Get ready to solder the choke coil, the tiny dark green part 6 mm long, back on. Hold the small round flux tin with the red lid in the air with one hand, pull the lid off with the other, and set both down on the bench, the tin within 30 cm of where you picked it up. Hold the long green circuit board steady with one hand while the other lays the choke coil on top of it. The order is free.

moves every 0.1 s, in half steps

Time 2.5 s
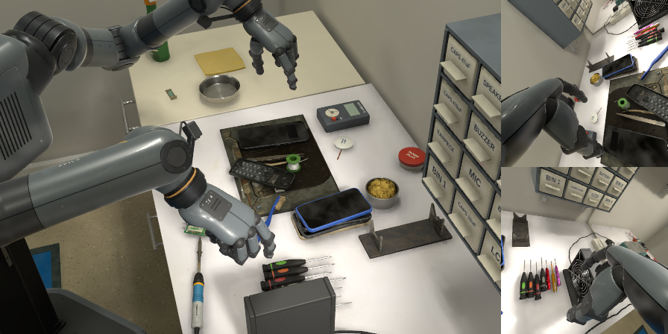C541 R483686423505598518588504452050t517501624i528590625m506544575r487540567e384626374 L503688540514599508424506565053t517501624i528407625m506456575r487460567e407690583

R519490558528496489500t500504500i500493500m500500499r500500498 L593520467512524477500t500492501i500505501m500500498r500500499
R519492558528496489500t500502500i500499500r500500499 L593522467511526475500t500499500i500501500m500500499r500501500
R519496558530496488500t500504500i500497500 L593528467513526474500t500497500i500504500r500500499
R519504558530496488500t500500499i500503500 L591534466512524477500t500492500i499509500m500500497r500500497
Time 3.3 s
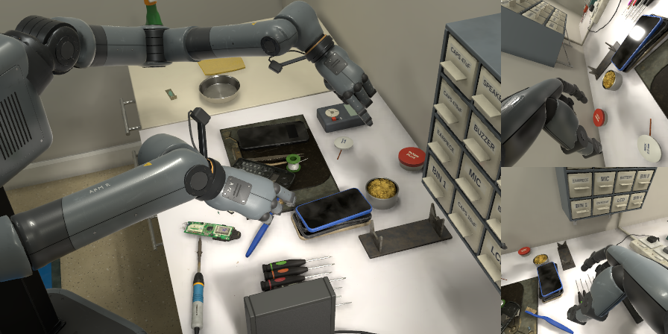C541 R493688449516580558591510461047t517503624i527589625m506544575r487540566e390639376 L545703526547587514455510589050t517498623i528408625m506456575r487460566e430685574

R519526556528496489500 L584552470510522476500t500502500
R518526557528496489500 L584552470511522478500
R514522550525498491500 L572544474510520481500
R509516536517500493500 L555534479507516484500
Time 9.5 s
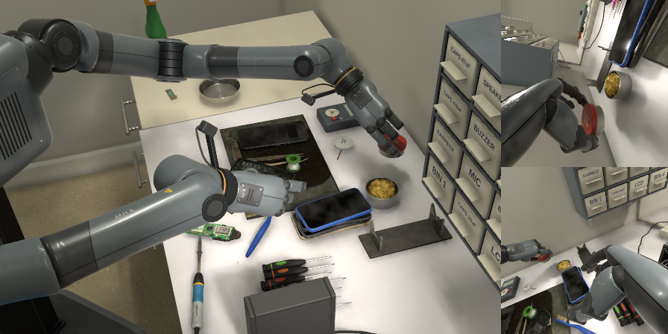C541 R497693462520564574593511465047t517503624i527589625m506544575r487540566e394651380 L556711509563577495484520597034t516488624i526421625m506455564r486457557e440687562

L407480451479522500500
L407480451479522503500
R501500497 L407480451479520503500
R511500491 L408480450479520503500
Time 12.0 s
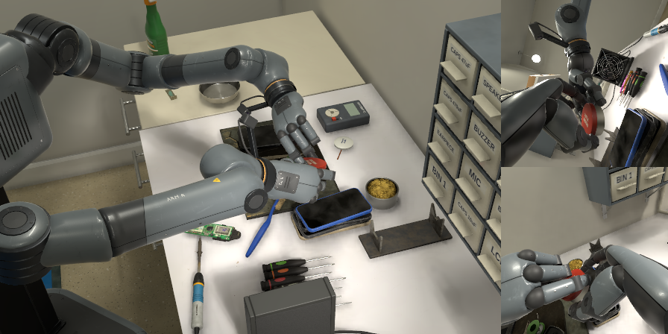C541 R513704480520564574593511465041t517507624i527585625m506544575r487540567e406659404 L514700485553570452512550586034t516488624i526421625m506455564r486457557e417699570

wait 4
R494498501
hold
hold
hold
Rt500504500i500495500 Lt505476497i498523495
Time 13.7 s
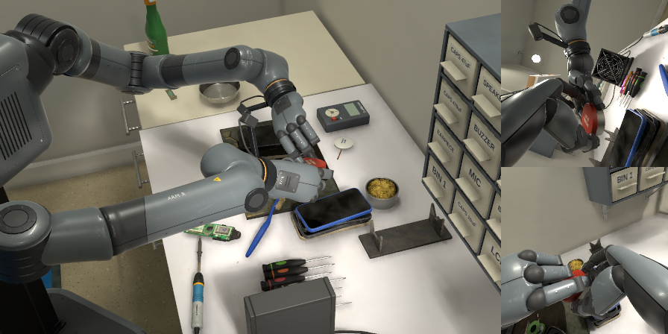C541 R513704480520564574593511465027t516516623i526575625m506544573r487540564e406659404 L514700485553570452512550586034t517489624i526422625m506455564r486457557e417699571

Rt503524495i498475493m500500497r500500497
Rm500500497r500500497 L498498501
Rm500500497r500500497 L497496504
Rm500500497r500500497 L498492505
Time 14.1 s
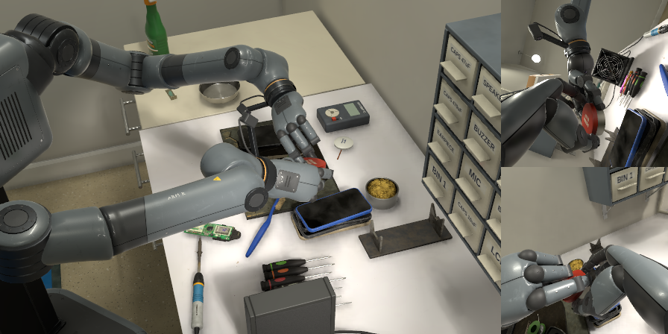C541 R513704480521564574593511465026t516517623i526575625m506544569r487540561e406658404 L514700485553570452512550586034t517489624i526422625m506455564r486457557e417699571

L498488505
Rm500500497r500501498 L499482507
L500482509
L500480512
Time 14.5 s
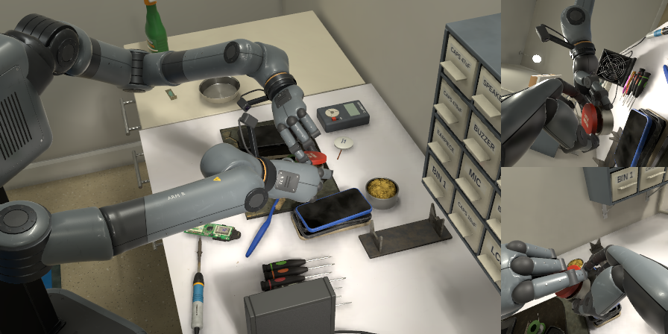C541 R513704480520564574593511465026t515517623i526574625m506544566r487541558e406659404 L515697487554570452512550586034t516489624i526422625m506455564r486457557e418698571

Rt505523495i498475493m500501498r500501499 L500478512
L499484507
hold
R494500501
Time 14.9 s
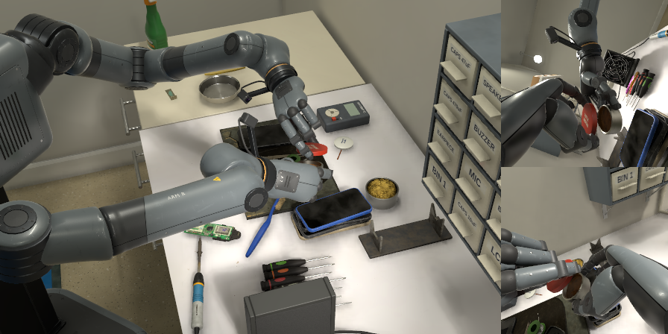C541 R513704480520564574593511465027t515516623i526574625m506545564r487542557e406659404 L515693488553570452512550586034t516489624i526422625m506455564r486457557e418697572

L497502502
L498500505t504477497i498521496
L504496523t503481498i498518497
L511494544t503483498i498516497
Rt506524495r500501499 L525504562505502502500t503485499i499515498
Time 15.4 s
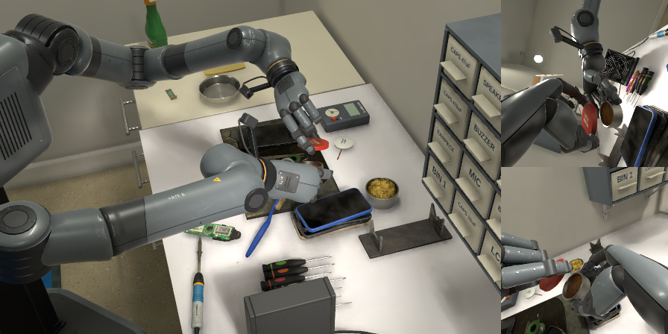C541 R513704480520564574593511465027t515516623i526574625m506545564r487542557e406659404 L517693493554570452512550586034t516489624i526421625m506455564r486457557e418697572

L539518570515502506500t503486499i499514498
L554538560524502507500t503487499i499513498
L561558544534504508500t502487499i499512498
L563568536537504509500t502488499
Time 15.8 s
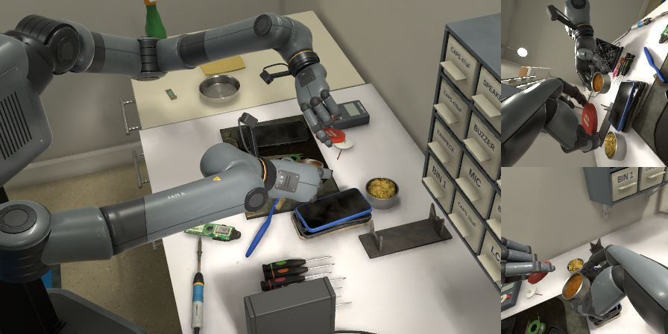C541 R513704480520564574593511465027t516516623i526574625m506545564r486543556e406659404 L528701505549579463513535593035t517489624i526421625m506455564r486457557e427690572

L562568534537502509500i499511498
L561568535539502508500
L554566532537502509500
L535564522523502505500t501489499i499511499
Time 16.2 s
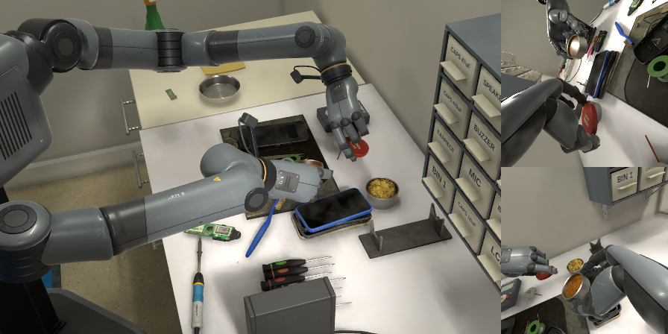C541 R513704480520564574593511465027t516516623i526574625m506545564r486543556e406659404 L540714512543589482514513598035t517489624i526421625m506455564r486457557e440683565

L515560510510500501500
L501552502
L496542500
L496532500
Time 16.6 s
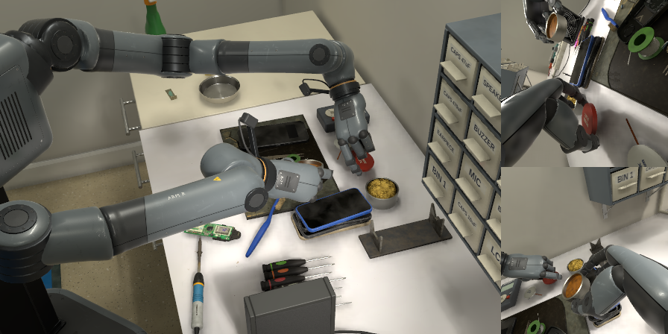C541 R513704480520564574593511465027t516516623i526574625m506545564r486543556e406659404 L543727514541591488514506599035t517489624i527421625m506455564r486457557e442685561

L496524500502500499500
L496516500
L496512500
hold
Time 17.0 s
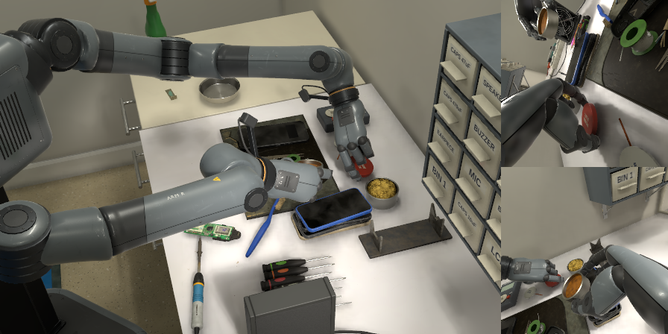C541 R513704480520564574593511465027t516516623i526574625m506545564r486543556e406659404 L543730514541590489514506599035t517489624i526421625m506455564r486457557e442686561

L497512502
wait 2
Lt501494500i500505500
L497510502t500501500i500501500
Li500499500
L497508502t500501500i500498500
L496498500t500501500i500497500
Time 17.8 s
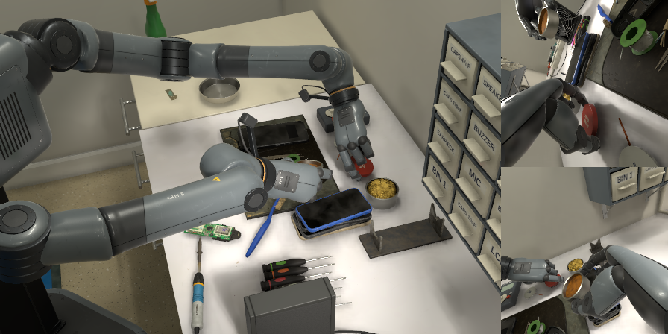C541 R513704480520564574593511465027t516516623i526574625m506545564r486543556e406659404 L543730514541590488514506599038t517492623i527420625m506455564r486457557e442686561

L496484500t500502500i500496500
L496458500500500500500t500503500i500496500e514480497
L489438497497500499500t500501500i500497500m500501503r500501503
L468430488486498496500i500498500m500500506r500501505
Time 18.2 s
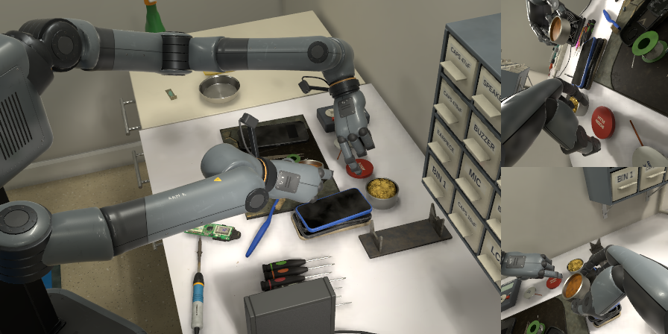C541 R513704480520564574593511465027t516516623i526574625m506545564r486543556e406659404 L543723514541590488514506599042t517494624i527416625m506455564r487458558e442683563

L450428480473498492500m500500506r500501505
L440428474466496492500m500500506r500501505
L435428470463496491500m500501505r500501505
L433430466463498491500m500501504
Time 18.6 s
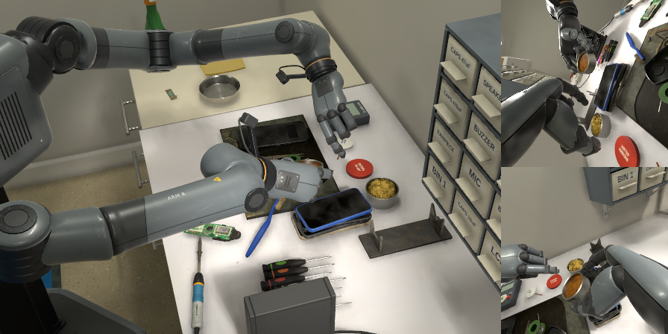C541 R513704480520564574593511465027t516516623i526574625m506545564r486543556e406659404 L533708509546585473512524596042t517494623i527415625m506455571r487459564e430687572

L435432465463498491500
L440442462466496492500
L446458457471498493500
L458482448482500496500
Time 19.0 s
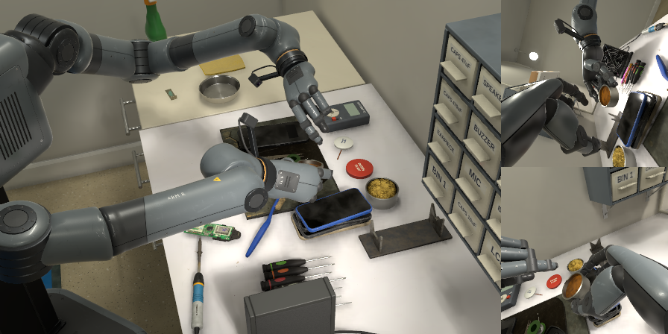C541 R513704480520564574593511465027t516516623i526574625m506545564r486543556e406659404 L519693499553571454512547587041t517494623i527415625m506456574r487460566e419695573

L472506445e505508488
L481520449
L486526458
L489528472
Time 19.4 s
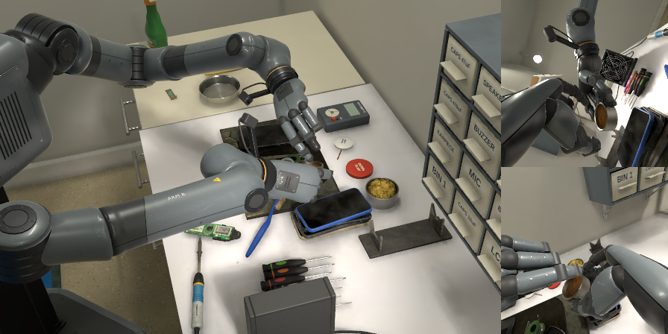C541 R513704480520564574593511465027t516516623i526574625m506545564r486543556e406658404 L515695489553570452513550586041t517494623i527415625m506456574r487460566e418697572

L493526483
L493522492
L494516494
Rt506524495 L496510497
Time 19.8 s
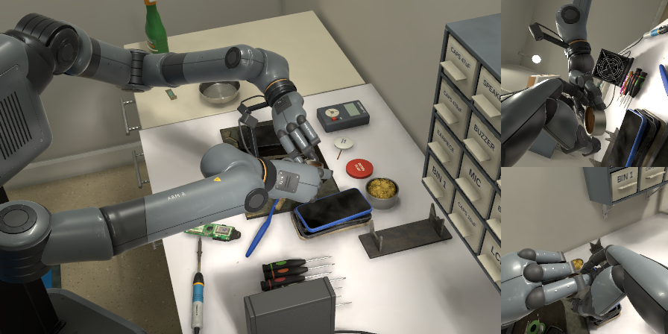C541 R513704480520564574593511465027t516516623i526574625m506545564r486543556e406658404 L514700485553570452513550586041t517494623i527415625m506456574r487460566e417699571

hold
hold
Li500499500
Lt500498500i500503500
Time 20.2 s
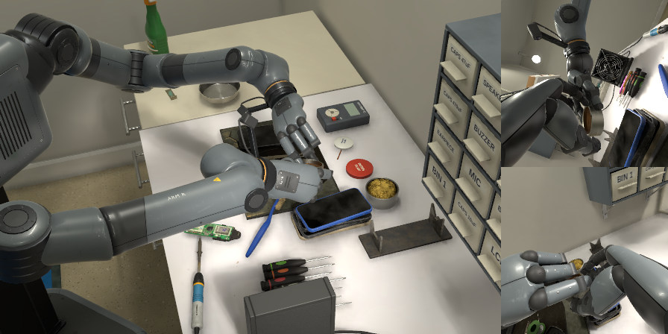C541 R513704480520564574593511465027t518516624i526574625m506545564r486543556e406659404 L514701485553570452513550586041t517494623i527415625m506456574r487460566e417699571

Lt500493500i499509500
Lt500489500i499512500
Lt500490500i499511500
Lt500503500i499505500
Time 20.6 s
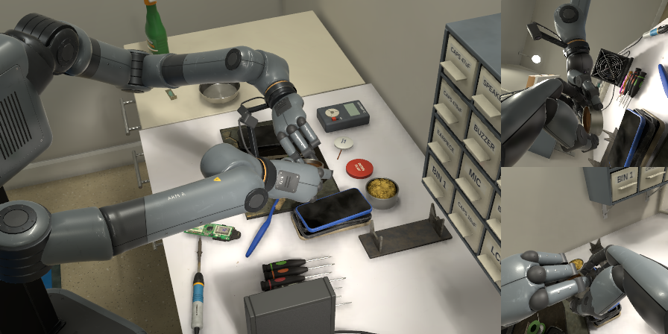C541 R513704480520564574593511465027t518516624i526574625m506545564r486543556e406658404 L514701485553570452513550586030t516487624i526425625m506456574r487460566e417699571

Lt501498500
Rt503524495 Lt501491499i499510498m500500497r500500497
Lt501484499i499514497
Lm500500497r500500497
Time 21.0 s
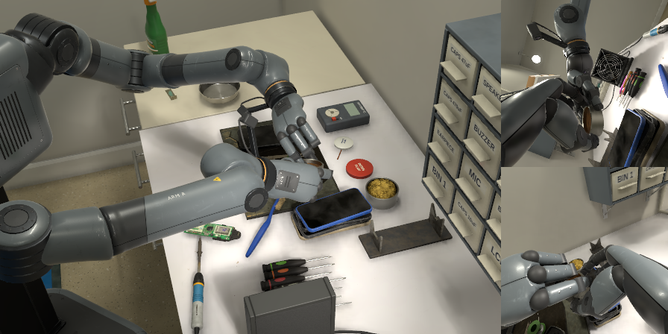C541 R513704480520564574593511465027t518516624i526574625m506545564r486543556e406659404 L514701485553570452513550586030t516488624i526426625m506456572r487460564e417699571

Lt502482498i499517496m500500497r500500497
Lm500500497r500500497
Lm500500497r500500497
Lm500500497r500500497
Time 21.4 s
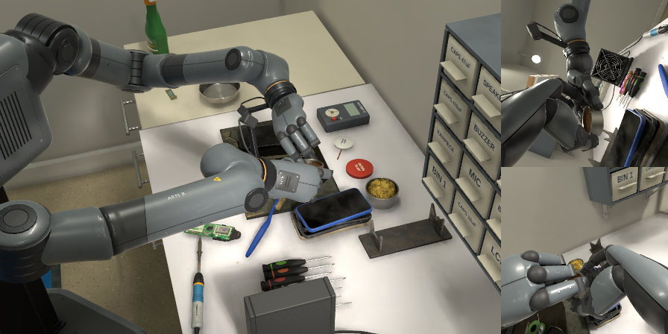C541 R513704480520564574593511465027t517516624i526574625m506545564r486543556e406658404 L514701485553570452513550586029t516487624i526426625m506456568r487460560e417699571

Rt502518497i498481496
Rt501506499i500493499 Lm500500497r500499498
R493498499t500499500i500501500
Rt500499500i500501500
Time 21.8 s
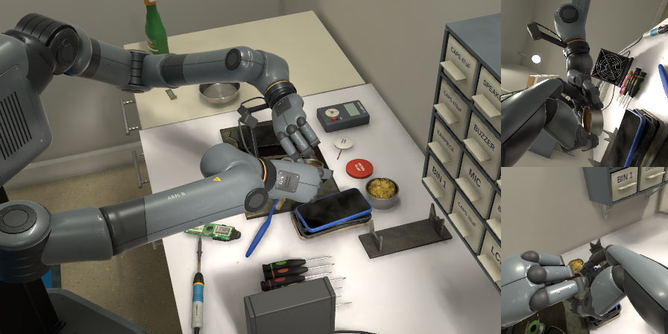C541 R513704480520564574593511465030t517514623i526576625m506545564r486543556e406658404 L514701485553570452513550586029t516487624i526426625m506456565r487459558e417699571

R493498499t500499500i500501500 L497500504m500499498r500499499
R491496496t500498500i500502500 L502500515
R489494488t500495500i500506500m500500502r500499502 L505500529
R487488477t500493500i501509500m500499505r500499505 L512500546
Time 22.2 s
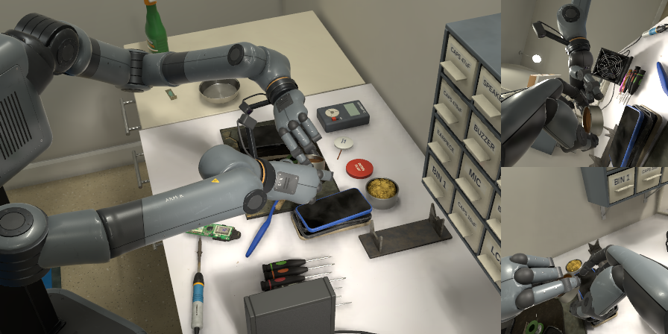C541 R512703478520564574593511465035t517511624i527580625m506545565r486542557e406658402 L515701489553570452513550586030t516487624i526426625m506455563r487458557e417699571

R485482469t500495500m500498507r500499505 L522502556502498499500
R484476463m500499507r500499505 L544510555509492500500
R482470460i500501500m500500506r500499505 L568518549515484498500
R484466459r500499504 L585522542520480498500
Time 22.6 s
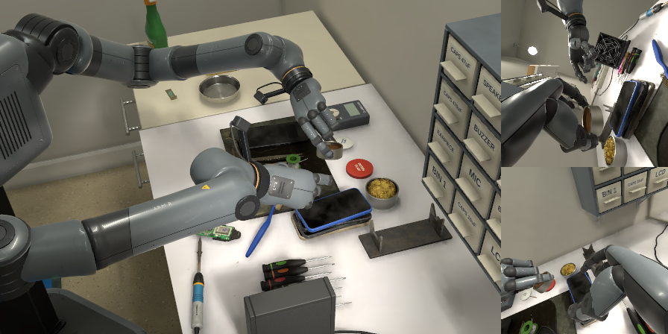C541 R510697469521564574593511465041t517507623i527585625m506544573r487541564e403656395 L527704501557572461506543590030t516487624i526426625m506455563r487458557e420696572

R484466459r500499503 L591526536522478499500
R485472469m500500501 L594526537524476498500
R488480479 L594526537524476498500
R491490491 L594524537524476498500
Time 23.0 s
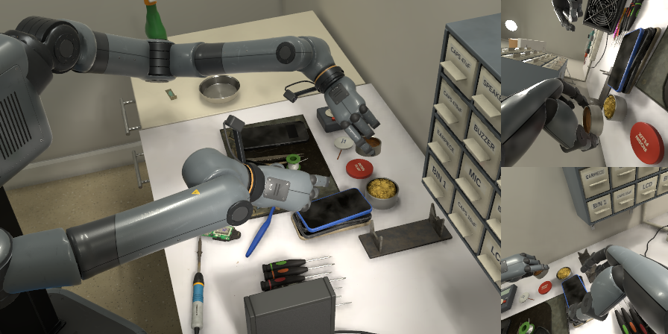C541 R508692463521564574593511465041t517507623i527585625m506544575r487540566e400653388 L549710509561577483491527596030t516487624i526426625m506455563r487458557e432690568

L593526535523476496500
R497500502 L593526535525476495500
L587528534523478496500
L564536524517482497500
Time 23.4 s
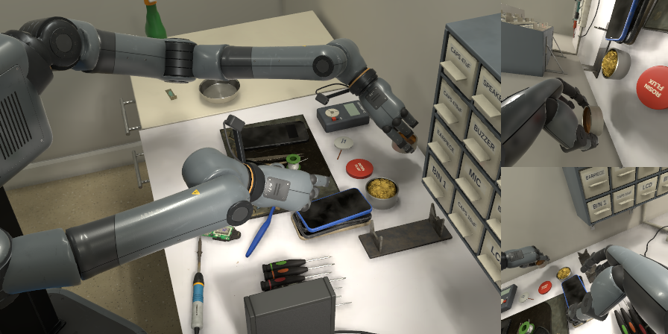C541 R508692463520564574593511465041t517507623i527585625m506544575r487540566e399653388 L567715516563577504478513597030t516487624i526426625m506455563r487458557e445685558

L535548513511490499500
L512552505505496497500
L498546501
L494536501
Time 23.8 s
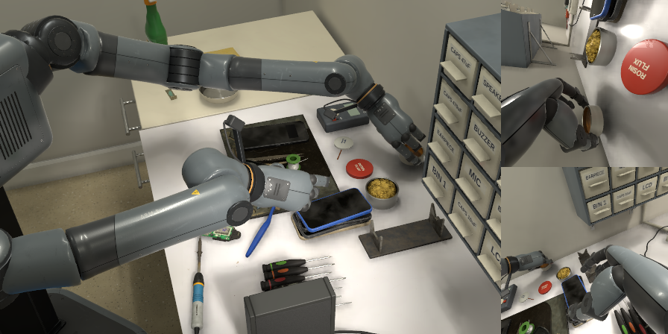C541 R508692463520564574593511465041t517507623i527585625m506544575r487540566e399653388 L572727518563577510474509596030t516487624i526426625m506455563r487458557e448685552

L496524500
L496516500
L496510500
hold
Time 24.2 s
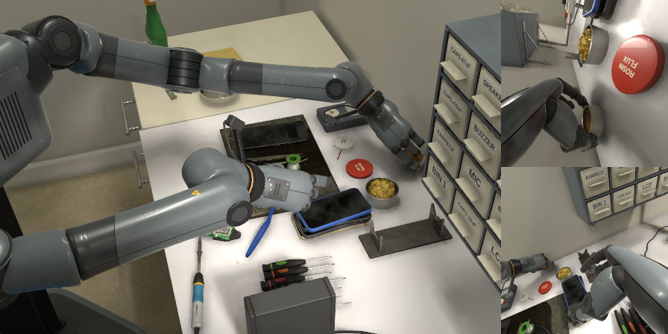C541 R508692463520564574593511465041t517507623i527585625m506544575r487540566e399653388 L572730518564576510474509596030t516487624i526426625m506455563r487458557e448686550

L494504501
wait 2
L494502501t503488499i499513498
Lt501496500i500504500
Lt500501500i500499500
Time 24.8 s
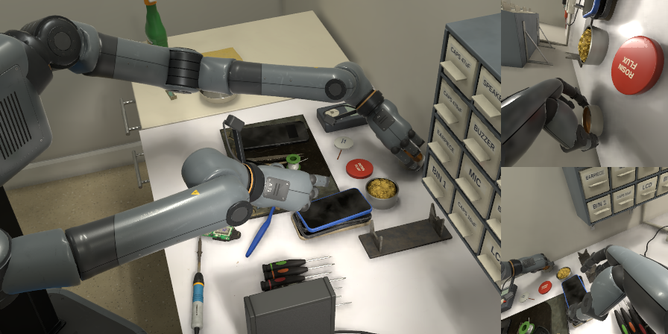C541 R508692463520564574593511465041t517507623i527585625m506544575r487540566e399653388 L572730518564576510473509596030t516487624i526426625m506455563r487458557e448687550

L496500500t500501500i500499500
L496494500t500502500i500498500
L497482502t500502500i500498500
L497466502t500505500i501493500m500500502r500501501
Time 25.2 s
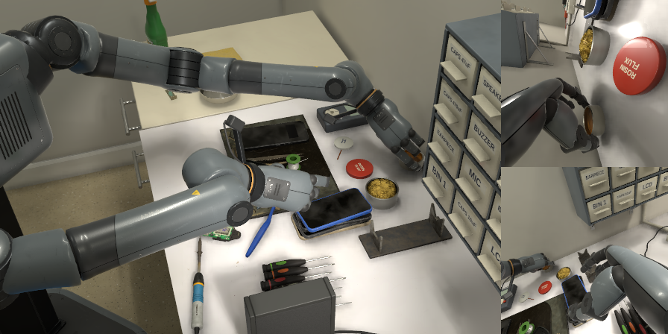C541 R508692463520564574593511465041t517507623i527585625m506544575r487540566e399653388 L572728518564577510474509596034t516490624i526423625m506455563r487458557e448686551

L496454500500498500500t501506500i501491500m500501506r500501505
L496448500t501503500m500502507r500501505
L497450502m500501507r500501506
L497466502m500500506r500501505
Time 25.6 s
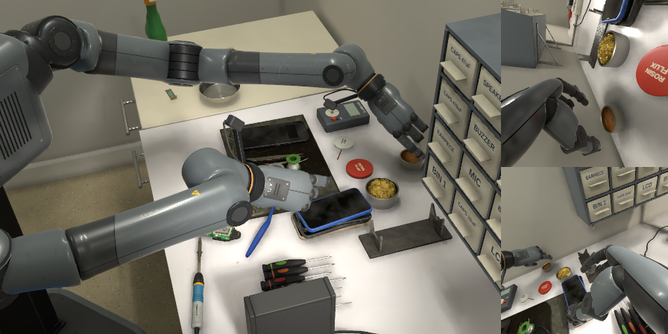C541 R508692463520564574593511465041t517507623i527585625m506544575r487540566e399653388 L572718518563576511473509596042t517494624i527414625m506457571r487459562e448683553

hold
L496500500r500500502
Lr500500501
Lr500500501
hold
hold
L496500500
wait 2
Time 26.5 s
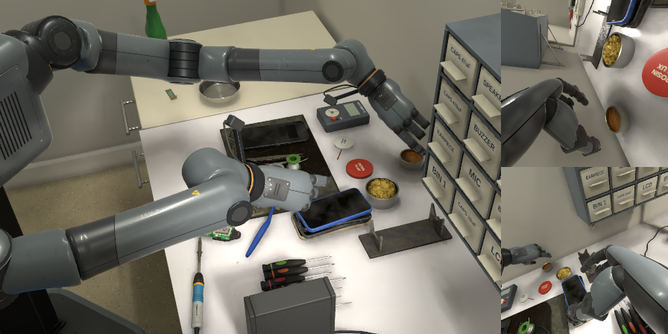C541 R508692463520564574593511465041t517507623i527585625m506544575r487540566e399653388 L572716518563577511473509596042t517494624i527414625m506456574r487460567e448683554

Ri500501500
Rt500496501i501506501
Rt500488500i501513500
Rt500483499i502516499
Rt500485498i501513498
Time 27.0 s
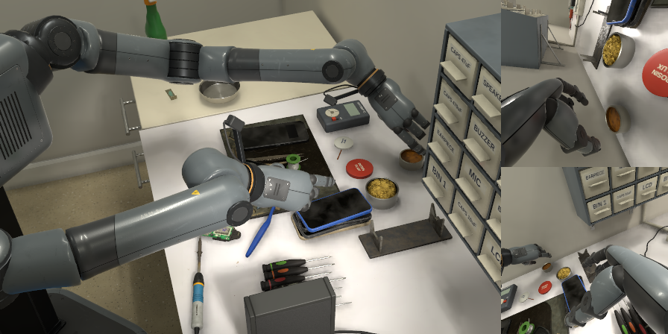C541 R508692463520564574593511465059t517496624i528598625m506544575r487540566e399653388 L572716518563577511473509596042t517494624i527414625m506456574r487460567e448683554

hold
hold
hold
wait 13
R488506507495496498500t500510502i500496501 L479496491501502506500t500498500i500503500
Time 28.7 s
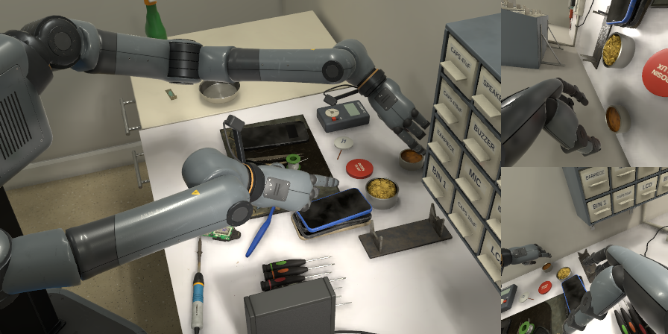C541 R508692463520564574593511465071t517487622i529605624m506544575r487540566e399653388 L572716518563577511473509596042t517494624i527414625m506456574r487460567e448683554

R479514512490492499500t500516501i499490501 L459492479501504513500t500497500i499504500
R469522517483486498500t500516497i499489501 L438486466500508521500
R461526524476480497500t500512493i499488498 L423484456499510528500t500497500i499504500e504488507
R456530529473478497500t500511486i499489492 L416482451501510531500
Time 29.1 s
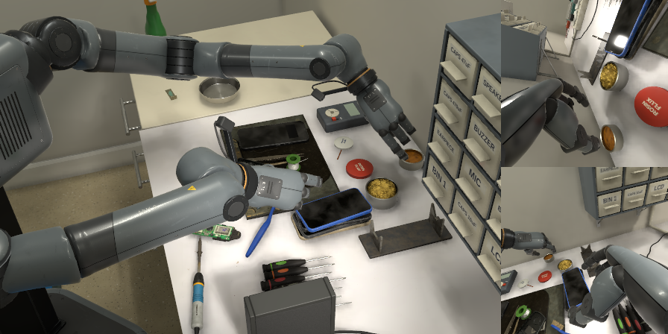C541 R503696466514572568596505474045t517506620i528592625m506544575r487540566e399653388 L560714511552585508477505597037t517491624i527419625m506456574r487460567e446682558

R456532529473478497500t500511487i499488486 L415484449501510534500t500498500
R458530528473478497500t500511491i499489486 L415484449500512532500t500497500
R455532527471478498500t500511497i499490492 L414484447500512532500
R455532530473478497500t500511499i499490497 L414486447501510534500t501500500i500503500
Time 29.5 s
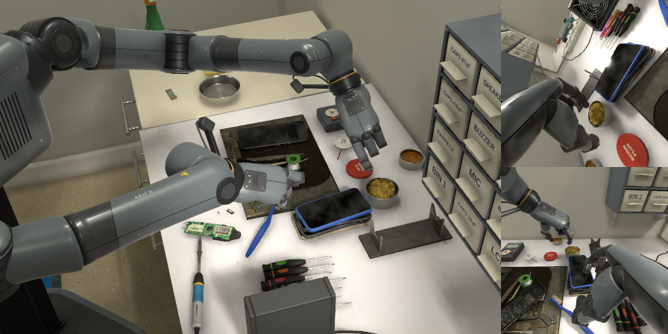C541 R494704471506584553599499489023t517520608i527576609m506544575r487540566e400650389 L541711499532595506485499599033t517488624i527420625m506456574r487460567e445681561

R456532529473478497500t500510500i499489500 L416488448501510534500t500496500i499507499m500500499r500500499
R457534526473478497500t500507500i499489500 L416496448501512534500t500499500i500501500m500500501r500499500
R456534529473478497500i499495500 L414504447501512534500i500497500r500500501
R456534529474478498500t501500500 L414512447501512534500m500500501r500500501
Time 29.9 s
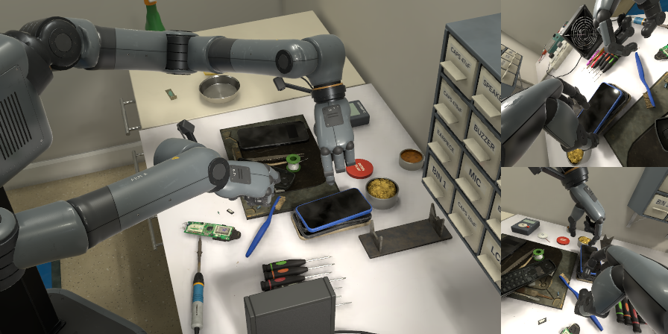C541 R485711476502593536600496507007t517530608i525563609m506544575r487540566e402647392 L523710488509599506494495600030t517487624i526423625m506457575r487459567e446681559

R456532529473478497500t501496499i500496498m500500499 L415514446500510532500i500498500
R456534529473478497500t500496500i500498500m500500501 L414516445500510532500
R456534529471480498500t500502500 L414516447501512534500
R455534527473480497500t500505499i500497499m500500499r500500499 L416516448501512534500
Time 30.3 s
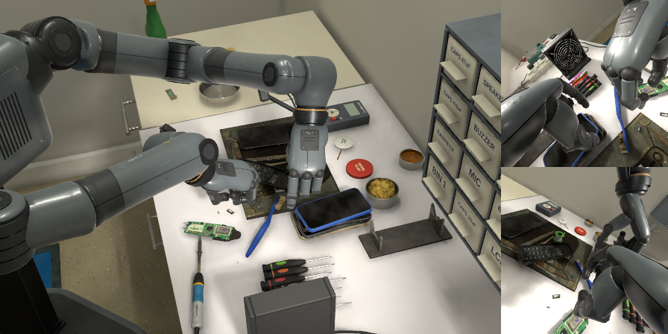C541 R476718481500599517597497523009t518527608i525561609m506544575r487540566e404644397 L504713476486599506503494600032t517487624i526421625m506456575r487460567e447684555

R455532527474478498500t500501500i500499500m500500499r500500501 L419518449501510531500
R464528522478482498500t500500499i500499500 L435514461499508523500
R476518515486488499500t500504498i500496498m500500498r500500499 L453510473500506516500
R486510508t499500500i500501500m500500501r500501500 L474506487500502509500
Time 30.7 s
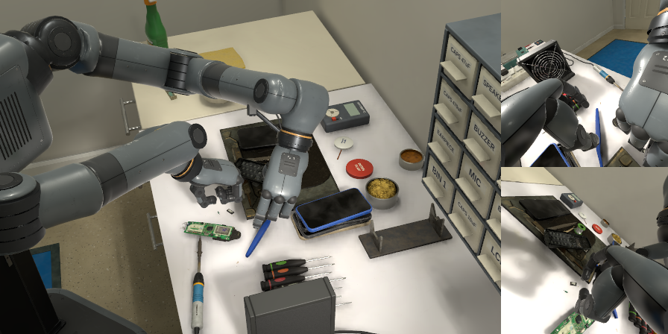C541 R470724485500600502593499535005t518530607i525560609m506544574r487540567e407643403 L491715468470595508510495599032t517487624i526421625m506456575r487460567e447687550

R495504503497500499500t499501501r500500501
Rr500500501 L498500501498500501500
R497500502500500500500t500500501
hold
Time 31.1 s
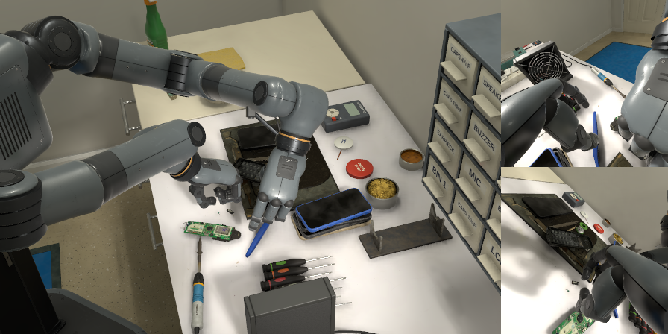C541 R469724485500600500593500536004t517531607i525561608m506544575r487540567e407642403 L489715467467594508511495599032t517487624i526421625m506456575r487460567e447688550

hold
hold
R497502502
L497502504
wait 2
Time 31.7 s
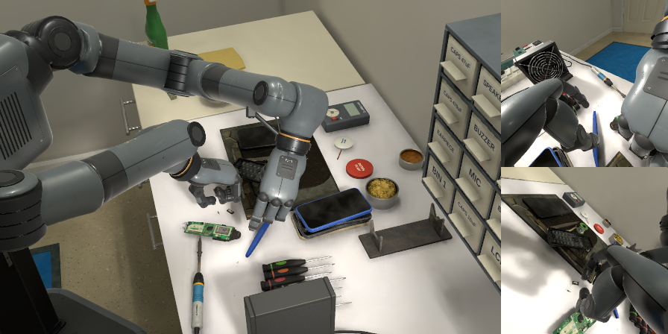C541 R469724485500600500593500536005t517531608i525561608m506544575r487540567e407642403 L489715467467594508511495599032t517487624i526421625m506456575r487460567e447688550

hold
R495510503
R494520506
R492534507
R492542507
